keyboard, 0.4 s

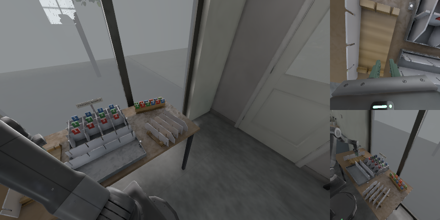R -663 566 312, 0 100 0, 62 0 78, 25. Base. Head -49 38. Camera 702, 0 62 78, 100 0 0

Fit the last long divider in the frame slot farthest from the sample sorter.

> a55 s20 e14
